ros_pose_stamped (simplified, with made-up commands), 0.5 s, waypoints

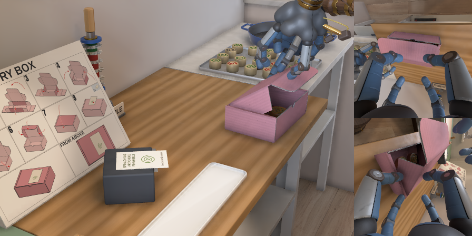R 611 -186 111, 15 78 -61, 86 20 47, 79, tips 0 -48 178, 49 0 178, 0 50 179, -50 0 179. L 542 -39 207, 32 -24 -92, -63 67 -40, 80, tips 0 50 179, 50 0 179, 0 -49 179, -50 0 179. Base. Camera 158 1192 647, 45 -78 -43, -87 -50 -1
right_pose: {position: {x: 0.6111, y: -0.1856, z: 0.1114}, orientation: {x: -0.480, y: -0.758, z: -0.411, w: 0.162}}
right_gripper: {position: 0.0793}
right_thumb: {thumb_x: 0.0000, thumb_y: -0.0484, thumb_z: 0.1783}
right_index: {index_x: 0.0489, index_y: -0.0001, index_z: 0.1783}
right_middle: {middle_x: -0.0004, middle_y: 0.0504, middle_z: 0.1787}
right_ring: {ring_x: -0.0497, ring_y: 0.0001, ring_z: 0.1787}
left_pose: {position: {x: 0.5417, y: -0.0392, z: 0.2066}, orientation: {x: -0.369, y: 0.907, z: -0.175, w: 0.107}}
left_gripper: {position: 0.0797}
left_thumb: {thumb_x: 0.0000, thumb_y: 0.0499, thumb_z: 0.1789}
left_index: {index_x: 0.0496, index_y: 0.0000, index_z: 0.1791}
left_middle: {middle_x: -0.0004, middle_y: -0.0493, middle_z: 0.1789}
left_ring: {ring_x: -0.0501, ring_y: -0.0001, ring_z: 0.1790}
base: {forward: 0.0000, left: 0.0000, turn_left: 0.000}

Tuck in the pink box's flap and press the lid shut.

right_pose: {position: {x: 0.6110, y: -0.1856, z: 0.1039}, orientation: {x: -0.477, y: -0.760, z: -0.414, w: 0.151}}
right_gripper: {position: 0.0944}
right_thumb: {thumb_x: 0.0000, thumb_y: -0.0641, thumb_z: 0.1816}
right_index: {index_x: 0.0507, index_y: -0.0002, index_z: 0.1793}
right_middle: {middle_x: -0.0005, middle_y: 0.0508, middle_z: 0.1787}
right_ring: {ring_x: -0.0500, ring_y: -0.0004, ring_z: 0.1786}
left_pose: {position: {x: 0.5217, y: -0.0647, z: 0.1909}, orientation: {x: -0.338, y: 0.909, z: -0.103, w: 0.221}}
left_thumb: {thumb_x: 0.0000, thumb_y: 0.0507, thumb_z: 0.1789}
left_index: {index_x: 0.0499, index_y: 0.0000, index_z: 0.1792}
left_middle: {middle_x: -0.0004, middle_y: -0.0501, middle_z: 0.1795}
left_ring: {ring_x: -0.0500, ring_y: -0.0002, ring_z: 0.1790}
base: {forward: -0.0001, left: -0.0001, turn_left: 0.000}
